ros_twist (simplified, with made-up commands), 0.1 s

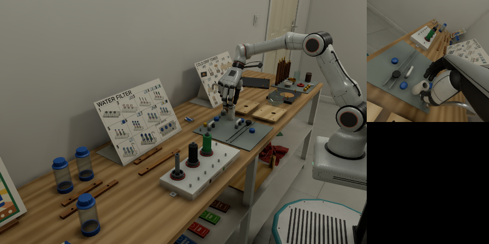R 635 -128 891, 0 0 -100, 24 97 0, 46, tips 21 33 176, 34 100 178, 9 100 178, -14 57 93, -30 56 85. Base. Camera 296 1364 1517, 35 -83 -44, -92 -39 0

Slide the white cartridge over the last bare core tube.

twist: {linear: {x: 0.000, y: 0.001, z: -0.065}, angular: {x: 0.00, y: 0.00, z: 0.00}}
gripper: {position: 0.046}
thumb: {thumb_x: 0.000, thumb_y: 0.000, thumb_z: 0.000}
index: {index_x: 0.000, index_y: 0.000, index_z: 0.000}
middle: {middle_x: 0.000, middle_y: 0.000, middle_z: 0.000}
ring: {ring_x: 0.000, ring_y: 0.000, ring_z: 0.000}
little: {little_x: 0.000, little_y: 0.000, little_z: 0.000}
cmd_vel: {linear: {x: 0.000, y: 0.000}, angular: {z: 0.00}}
